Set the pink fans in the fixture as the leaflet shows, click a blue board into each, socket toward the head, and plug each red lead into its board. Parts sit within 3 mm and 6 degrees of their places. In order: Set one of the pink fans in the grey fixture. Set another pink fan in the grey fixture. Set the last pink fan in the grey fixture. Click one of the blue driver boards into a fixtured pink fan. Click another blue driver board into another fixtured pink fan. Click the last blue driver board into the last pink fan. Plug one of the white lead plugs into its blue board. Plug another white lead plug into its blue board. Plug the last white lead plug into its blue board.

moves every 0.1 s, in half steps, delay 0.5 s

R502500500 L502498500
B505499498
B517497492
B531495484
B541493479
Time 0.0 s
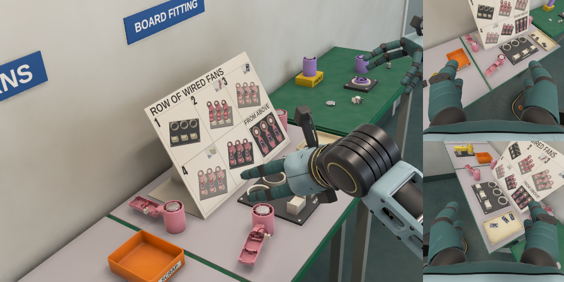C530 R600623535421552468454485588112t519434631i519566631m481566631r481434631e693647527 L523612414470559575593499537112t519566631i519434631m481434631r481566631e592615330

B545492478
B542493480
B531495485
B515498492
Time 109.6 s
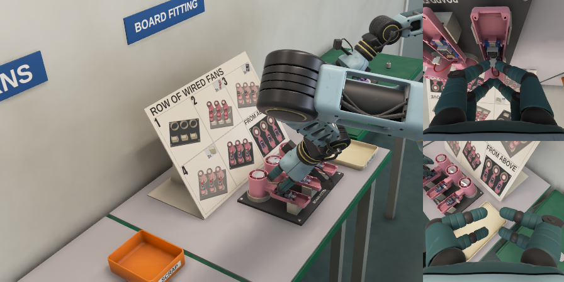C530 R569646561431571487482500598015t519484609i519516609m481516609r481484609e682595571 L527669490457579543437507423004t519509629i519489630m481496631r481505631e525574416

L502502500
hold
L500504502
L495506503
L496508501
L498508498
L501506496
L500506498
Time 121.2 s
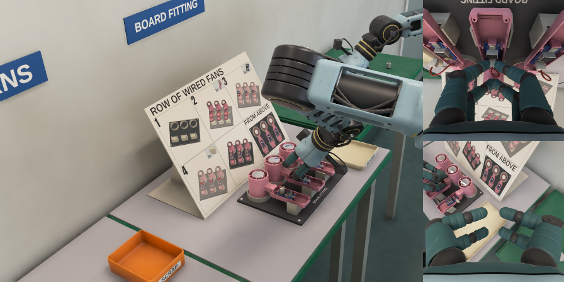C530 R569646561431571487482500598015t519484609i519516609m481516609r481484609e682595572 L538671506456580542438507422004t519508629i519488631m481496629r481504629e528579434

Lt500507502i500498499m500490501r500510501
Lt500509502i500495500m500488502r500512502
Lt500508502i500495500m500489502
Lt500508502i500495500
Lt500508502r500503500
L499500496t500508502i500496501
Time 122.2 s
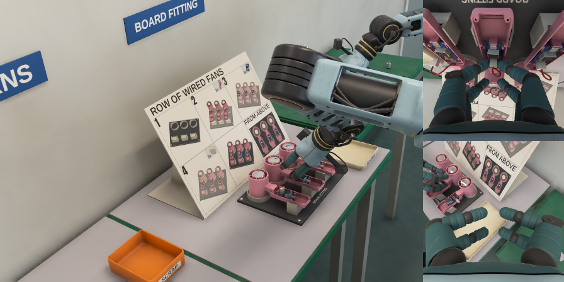C530 R569646561431571487482500598015t519484609i519516609m481516609r481484609e682595571 L538670506456580542438507422015t518514630i519483631m481484631r481516631e528579434

L547476497499494504500t500496499e510500524
L558484526497488506500t500495499e523512560
L565492562494480509500
L569496587492474511500
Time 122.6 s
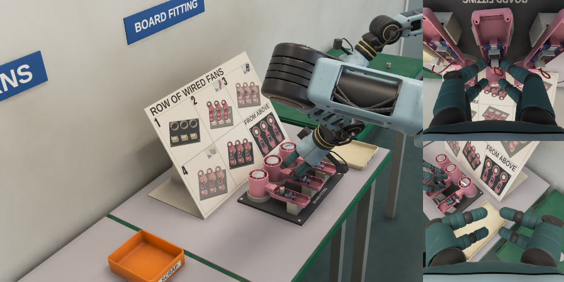C530 R569646561431571487482500598015t519484609i519516609m481516609r481484609e682595572 L538669506456580542438507422023t518521632i519482631m481483631r481517631e528577433

L566500590492474511500
L556502580494478509500
L530508557499486506500
L503512535
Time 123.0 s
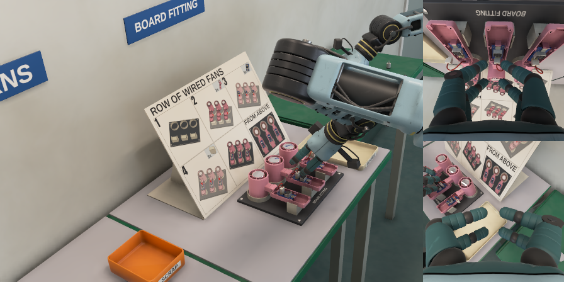C530 R569646561431571488482500598015t519484609i519516609m481516609r481484609e682595571 L547665506453579539442505419019t518518631i519483631m481483631r481517631e532578442

L493510517502498500500
hold
L498502500
hold
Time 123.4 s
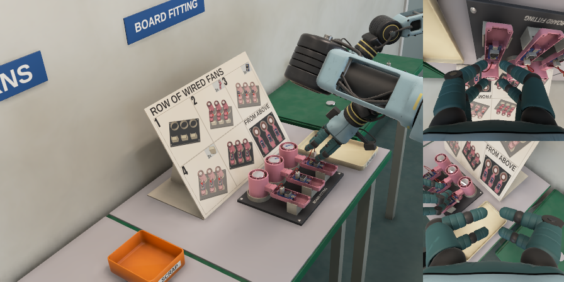C530 R569646562431571487482500598015t519484609i519516609m481516609r481484609e682595572 L557666522443577527454497411018t518517631i519483631m481483631r481517631e545584459

hold
hold
hold
L491502502
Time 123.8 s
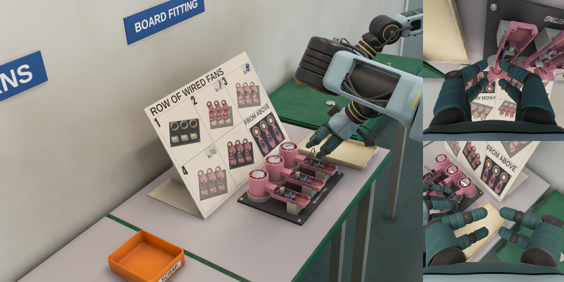C530 R569646561431571487482500598015t519484609i519516609m481516609r481484609e682595572 L556667525442577526456497410018t518517631i519483631m481483631r481517631e546586461

L484506509
L479508514500500498500
L481508515
L486504508
L493502503500500500500
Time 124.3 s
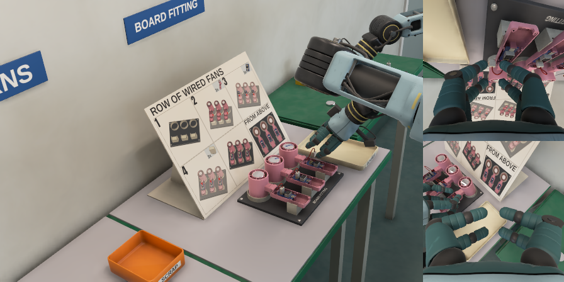C530 R569646561431571487482500598015t519484609i519516609m481516609r481484609e682595572 L556668525442577526456497410018t518517631i519483631m481483631r481517631e546586461

hold
hold
hold
hold
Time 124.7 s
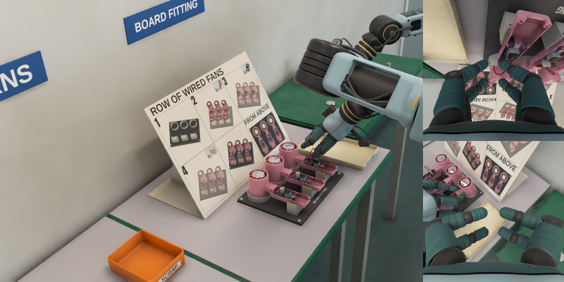C530 R569646561431571487482500598015t519484609i519516609m481516609r481484609e682595572 L553669528442577526456498410018t518517631i519483631m481483631r481517631e546587460

Lt500495500i500506500m500505500r500495500
hold
Lt500495500i500506500m500505500
Lt500495500i500506500m500505500r500495500
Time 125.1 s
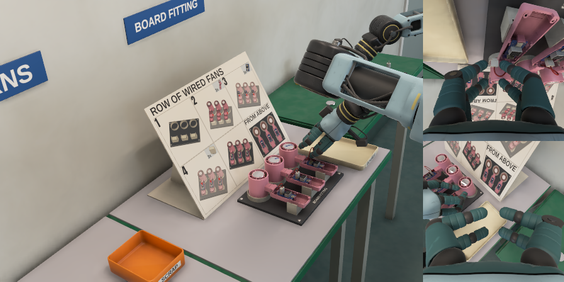C530 R569646561431571487482500598015t519484609i519516609m481516609r481484609e682595572 L552669528442578526456497410018t518517631i519483631m481483631r481517631e546587461

Lt501500500i500501499m500505500r500495500
Lt500501500m500505500r500495500
Lm500505500r500495500
Lm500505500r500495500
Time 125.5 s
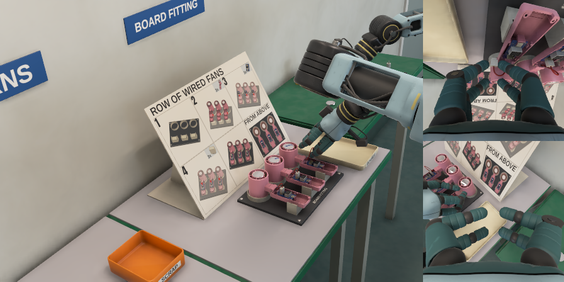C530 R569646561431571487482500598015t519484609i519516609m481516609r481484609e682595572 L552669528442577526456497410010t518513631i519487632m481487631r481513631e546587461

Lm500506500r500495500
Lm500506500r500494500
Lm500506499r500493499
Lt500484493i500522490m500524486r500477487
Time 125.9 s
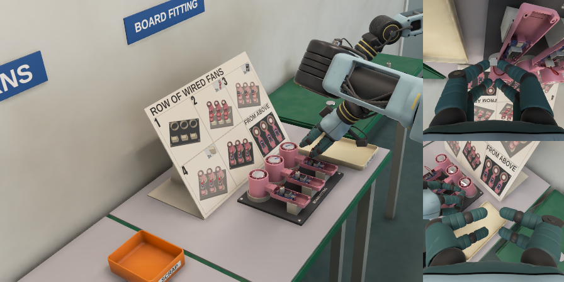C530 R569646561431571487482500598015t519484609i519516609m481516609r481484609e682595572 L552669528442577526456497410010t519514632i519487631m481492631r481508631e546587461

Lt500470482i500540472m500541465r500460466
Lt500463472i500547454m500548445r500452446
L501498496502502500500t500465474i500547455m500548447r500453448
L503498494502508498500m500547447
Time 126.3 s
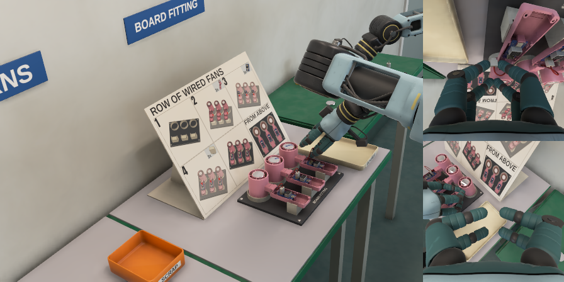C530 R569646561431571487482500598015t519484609i519516609m481516609r481484609e682595572 L552669528442577526456497410011t518514632i519487631m481494633r481507633e546587461

L503496493505518495500t500467476
L502496488510530492500
L503496484510534490500
L501496476508528491500
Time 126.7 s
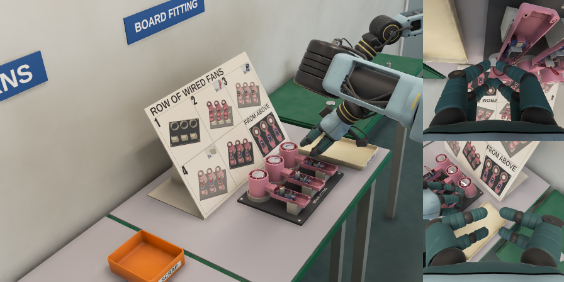C530 R569646561431571487482500598015t519484609i519516609m481516609r481484609e682595572 L552669528442577526456497410004t518509629i519489631m481496632r481504632e546587460

L499496471505518495500
L494498466503508496500
L489500471
L481504480
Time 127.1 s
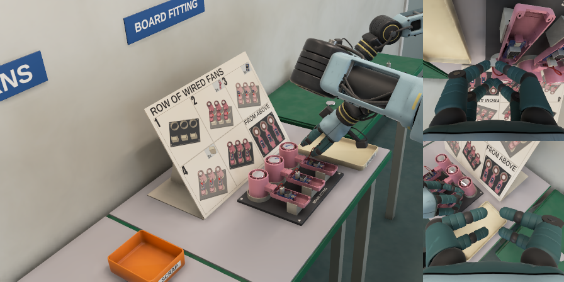C530 R569646561431571487482500598015t519484609i519516609m481516609r481484609e682595572 L553669527449578536445502416004t518509629i519489631m481496632r481504632e541584455

L482502490
L489502494
hold
hold
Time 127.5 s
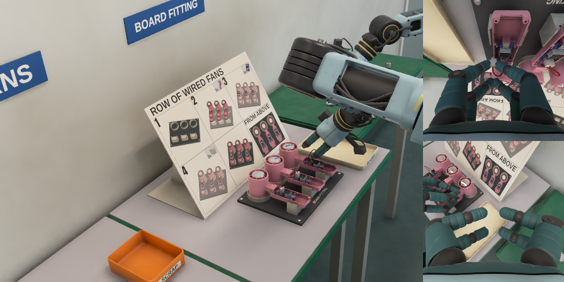C530 R569646561431571487482500598015t519484609i519516609m481516609r481484609e682595571 L553669523456578543437507423004t518509629i519489631m481496632r481504632e537582450

hold
hold
hold
hold
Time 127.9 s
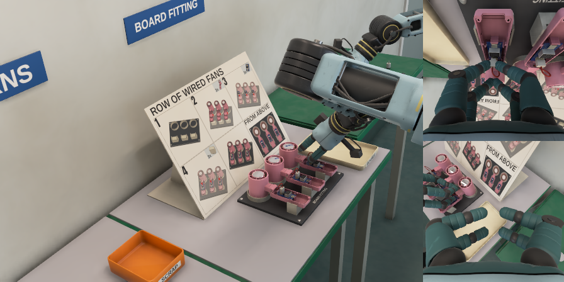C530 R569646561431571487482500598015t519484609i519516609m481516609r481484609e682595571 L550669521456579543437507423004t518509629i519489631m481496632r481504632e536582448

L498500500
hold
L496502501
L493504503
L496508501
L498508498e498514500
L500506498
L500506498
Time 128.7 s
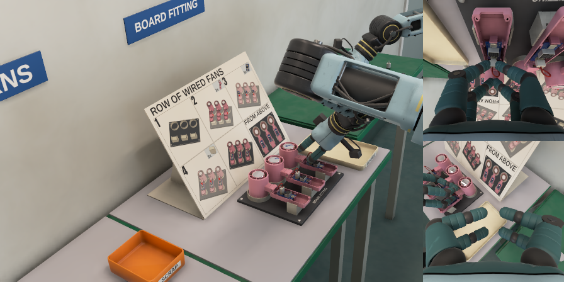C530 R569646561431571487482500598015t519484609i519516609m481516609r481484609e682595572 L550669522456579543437507423004t518509629i519489631m481496632r481504632e536582448

hold
hold
hold
L498504498
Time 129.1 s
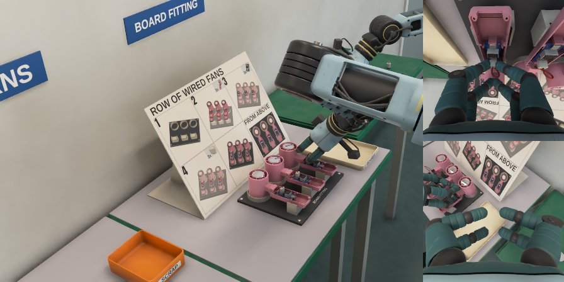C530 R569646561431571487482500598015t519484609i519516609m481516609r481484609e682595571 L549670522456579543437507423004t518509629i519489631m481496632r481504632e535583448

L498506498
L498510498
L500516498
L500520498
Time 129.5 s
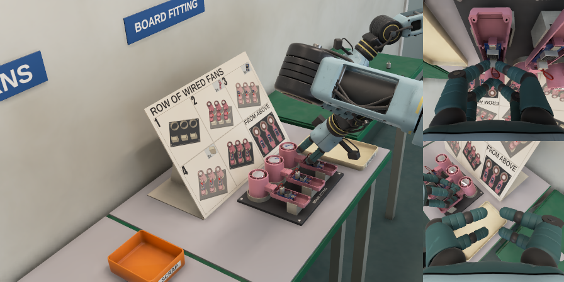C530 R569646561431571487482500598015t519484609i519516609m481516609r481484609e682595572 L549671522456579543437507423004t518509629i519489631m481496632r481504632e535584448

L500522498
hold
hold
L498512498
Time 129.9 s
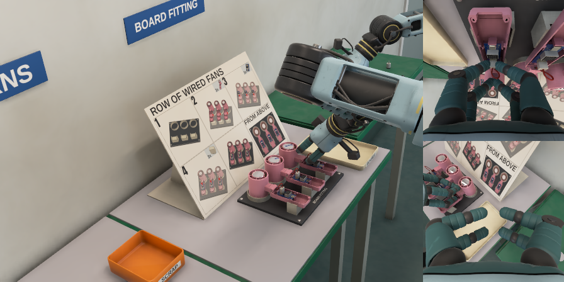C530 R569646561431571488482500598015t519484609i519516609m481516609r481484609e682595572 L549671522456579543437507423004t518509629i519489631m481496632r481504632e535584448

L498506498
L498500498
L498498498
L500498498
hold
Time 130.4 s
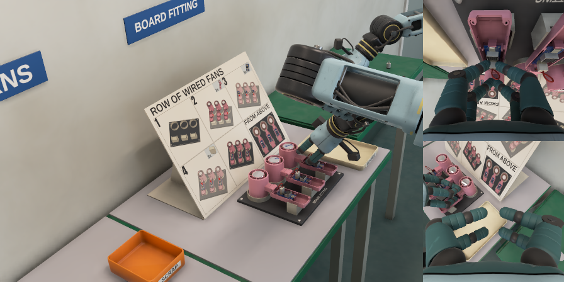C530 R569646561431571488482500598015t519484609i519516609m481516609r481484609e682595572 L549671522456579543437507423004t517509629i519489631m481496632r481504632e535584448

hold
Lt501468477i500547456m500546449r500455450
Lt501478486i500537472m500536468r500465469
Lt500499498i500510493m500506492r500494492
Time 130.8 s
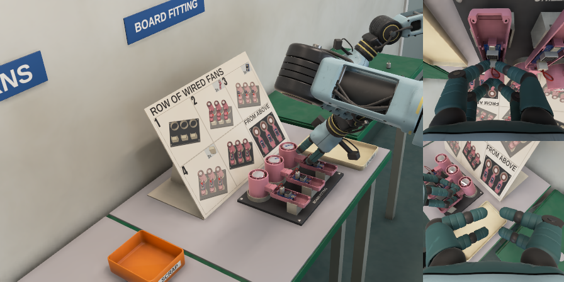C530 R569646561431571487482500598015t519484609i519516609m481516609r481484609e682595572 L549671522456579543437507423004t518509629i519489631m481496632r481504632e535584448

Lt500512502i500490500m500483499r500517499
Lt500514502i500487500m500482500r500518500
Lt500514503i500486502r500516502
Lt500514502
Lt501513502i500497500
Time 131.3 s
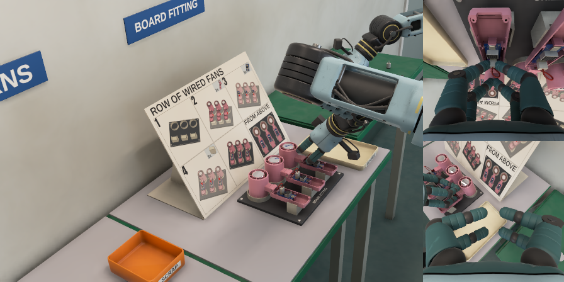C530 R569646561431571487482500598015t519484609i519516609m481516609r481484609e682595571 L549671522456579543437507423005t519510629i519488631m481495632r481505631e535583448

L497500493t501513502i500501500
L500492492t501513503
L507482485t501514503
L523474474
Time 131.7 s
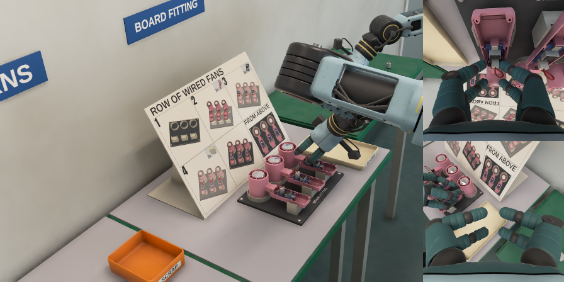C530 R569646561431571487482500598015t519484609i519516609m481516609r481484609e682595571 L549670522456579543437507423024t518517630i519477631m481479631r481521631e536583449

L536464462t500497500
L520446441t499492499
L495430424t499492499
L471418411
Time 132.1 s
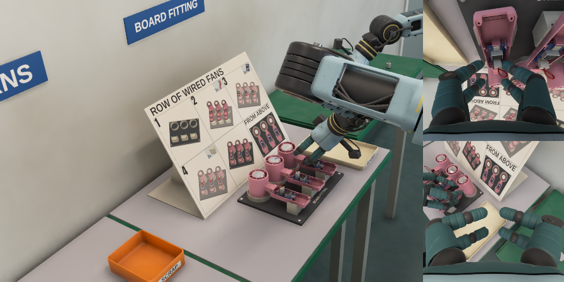C530 R569646561431571487482500598015t519484609i519516609m481516609r481484609e682595572 L549670522456579543437507422034t519526631i519476631m481477631r481523631e535582448

L463420409
L466430422
L477446440
L485466462
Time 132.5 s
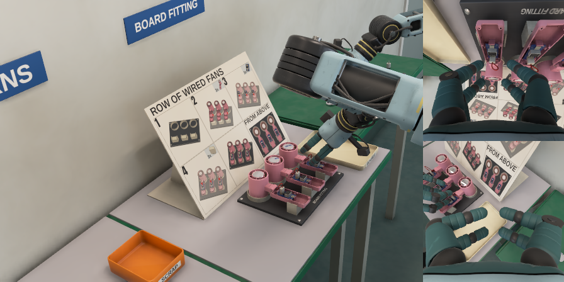C530 R569646561431571487482500598015t519484609i519516609m481516609r481484609e683595571 L553662514456579543437507423033t519526632i519477631m481477631r481523631e533575442

L492480478
hold
hold
hold
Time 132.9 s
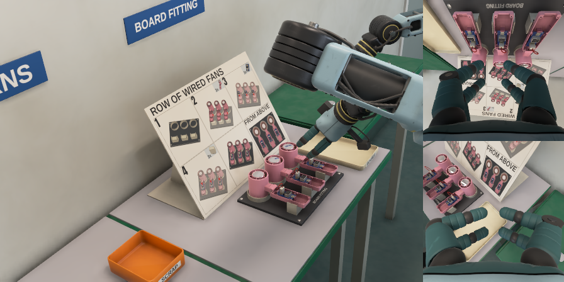C530 R569646561431571487482500598015t519484609i519516609m481516609r481484609e683595571 L547649500456578544437508423031t518524631i519477631m481477631r481523631e530565425

hold
hold
hold
hold
